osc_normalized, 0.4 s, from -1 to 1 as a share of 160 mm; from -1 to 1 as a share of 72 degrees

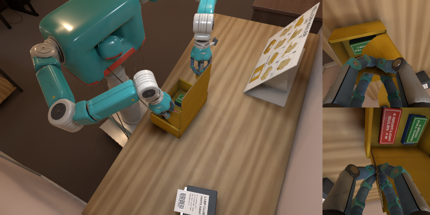R 540 -113 197, 9 23 -97, 55 80 24, 3, tips 0 -8 122, 7 0 122, 0 8 123, -7 0 123. L 523 126 196, 12 -21 -97, 75 66 -5, 1, tips 0 6 122, 8 0 123, 0 -8 122, -8 0 123. Base. Camera 890 -416 939, -43 34 -83, 75 66 -12

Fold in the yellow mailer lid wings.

[0.026, 0.145, 0.000, 0.085, -0.012, -0.445, 1.00, 0.000, 0.000, 0.000, 0.000, 0.000, 0.000, 0.000, 0.000, 0.000, 0.000, 0.000, 0.000, 0.093, -0.182, 0.000, -0.087, -0.017, 0.399, 1.00, 0.000, 0.000, 0.000, 0.000, 0.000, 0.000, 0.006, 0.006, -0.004, 0.000, 0.000, 0.000, 0.000, 0.000, 0.000]
